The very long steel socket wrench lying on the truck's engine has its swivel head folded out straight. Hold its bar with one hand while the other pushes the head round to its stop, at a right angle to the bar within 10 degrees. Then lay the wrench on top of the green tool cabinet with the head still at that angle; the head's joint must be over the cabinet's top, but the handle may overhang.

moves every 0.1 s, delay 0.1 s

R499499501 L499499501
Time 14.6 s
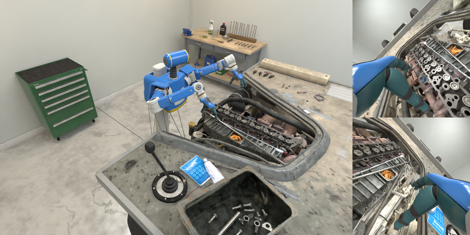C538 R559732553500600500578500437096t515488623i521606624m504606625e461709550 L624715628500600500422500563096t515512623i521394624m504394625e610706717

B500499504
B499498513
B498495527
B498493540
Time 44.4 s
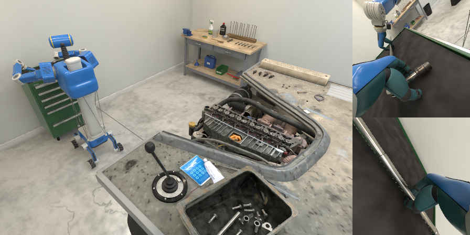C538 R121791894520596522426500567003t517534623i521550624m508552625e213741883 L074791821500600500433500425045t515483624i521423626m504424625e095756736

R502498499t499485500i500527500m499521499
Rt498487500i500523500m496516500
Rt499497500i500506500m497505500
Rt500504500i500498501m498499501
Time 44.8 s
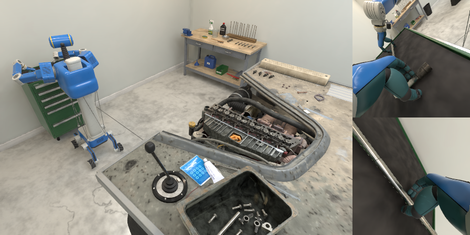C538 R121791894520596522426500567043t515517624i521576624m507573624e213741883 L074791821500600500433500425045t515483624i521423626m504424625e095756736

Ri500496501m498499501
Ri500496501
hold
Ri500497500
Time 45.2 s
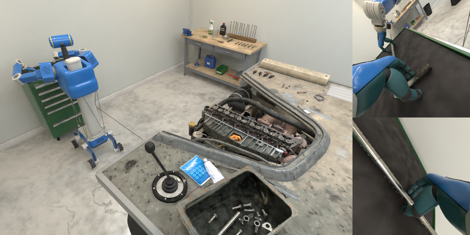C538 R121791894520596522426500567036t515522624i521573626m504572625e213741883 L074791821500600500433500425045t515483624i521423626m504424625e095756736

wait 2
Ri500498499
hold
L501499501
Ri500499500 L501499502
hold
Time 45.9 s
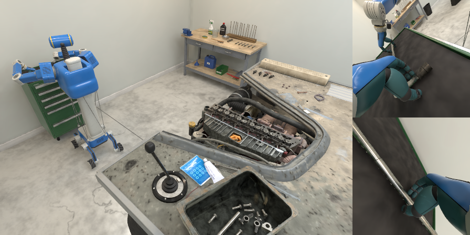C538 R121791894520595522426500567035t515522624i521570625m504572625e213741883 L074791822500600500433500425045t515483624i521423626m504424625e095756736

hold
R502491500 L501490500
R502482500 L501480500
R502469500i500501501 L501468500
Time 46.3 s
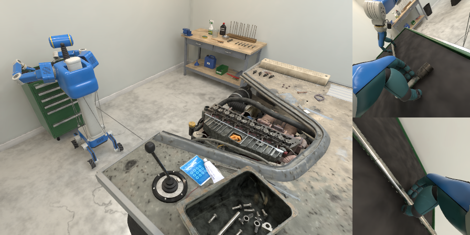C538 R121788894520595522426500567034t515522624i521570625m504572625e213740883 L074788822500600500433500425045t515483624i521423626m504424625e095755737

R503462499i500502500e498480500 L503462499
R507454494e501475501 L508455495e498488504
R513452489 L513452490e497479493
R516457487 L516457486500501500500
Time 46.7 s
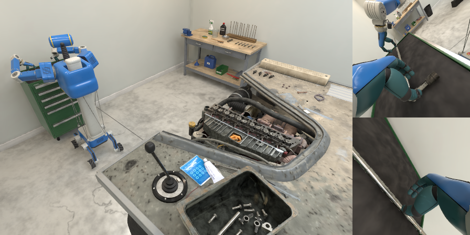C538 R123772892520596522426500567035t515522624i521571625m504572625e215731884 L076771820500600500433500425045t515483624i521423626m504424625e093748736

R516464487 L516463486
R513475489 L514475490
R510484493 L509484493
R506491497 L505492497
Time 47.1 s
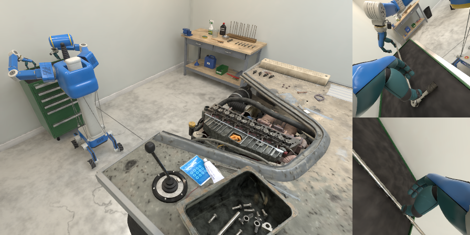C538 R129761887520596522426500567035t515522624i521572625m504572625e217726884 L081760815500600500433500426045t515483624i521423626m504424625e093743732

L503496499500500500500
hold
R501499500
hold
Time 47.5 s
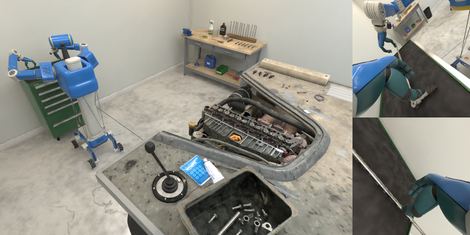C538 R129760887520595522426500567035t515522624i521572625m504572625e217725884 L081760815500600500433500426045t515483624i521423626m504424625e093743731

hold
hold
hold
hold
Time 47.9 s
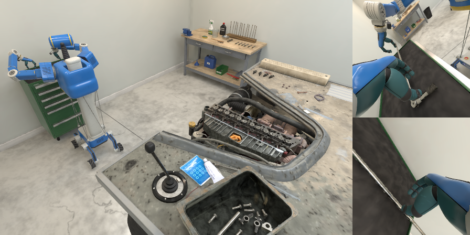C538 R129760887520595522426500567035t515522624i521572625m504572625e217725884 L081760815500600500433500426045t515483624i521423626m504424625e093743731

hold
hold
hold
hold
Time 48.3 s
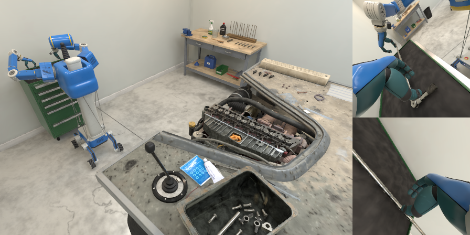C538 R129760887520595522426500567035t515522624i521572625m504572625e217725884 L081760815500600500433500426045t515483624i521423626m504424625e093743731

done
